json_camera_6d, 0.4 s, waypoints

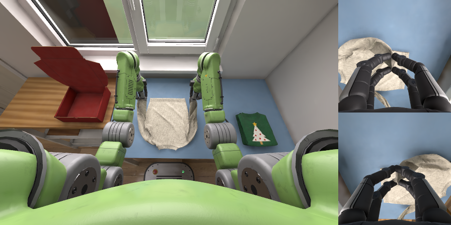R 153 -98 749, -7 46 89, 3 89 -46, 0, tips 19 -4 146, 18 5 148, -18 15 146, -18 0 146. L -159 -103 749, 6 46 89, 3 -89 45, 0, tips 19 0 145, 18 -14 146, -18 -15 146, -18 0 146. Base. Head 0 62. Camera 743, 0 -47 -88
{"right": {"position": [0.153, -0.098, 0.749], "rotation": [0.997, 0.006, 0.076, 0.029, 0.889, -0.458], "gripper": 0.000, "thumb": [0.019, -0.004, 0.146], "index": [0.018, 0.005, 0.148], "middle": [-0.018, 0.015, 0.146], "ring": [-0.018, 0.000, 0.146]}, "left": {"position": [-0.159, -0.103, 0.749], "rotation": [-0.998, 0.003, 0.070, 0.029, -0.890, 0.455], "gripper": 0.000, "thumb": [0.019, 0.000, 0.145], "index": [0.018, -0.014, 0.146], "middle": [-0.018, -0.015, 0.146], "ring": [-0.018, 0.000, 0.146]}, "base": [0.000, 0.000, 0.000], "head": [0.000, 1.082]}

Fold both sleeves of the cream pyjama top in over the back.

{"right": {"position": [0.116, -0.084, 0.703], "rotation": [0.984, 0.017, 0.178, 0.067, 0.888, -0.454], "gripper": 0.000, "thumb": [0.019, 0.027, 0.125], "index": [0.018, -0.041, 0.112], "middle": [-0.018, -0.027, 0.119], "ring": [-0.018, 0.040, 0.113]}, "left": {"position": [-0.118, -0.088, 0.703], "rotation": [-0.984, 0.018, 0.179, 0.067, -0.889, 0.454], "gripper": 0.000, "thumb": [0.019, -0.026, 0.126], "index": [0.018, 0.027, 0.119], "middle": [-0.018, 0.028, 0.118], "ring": [-0.018, -0.040, 0.113]}, "base": [0.000, 0.000, 0.000], "head": [0.000, 1.082]}
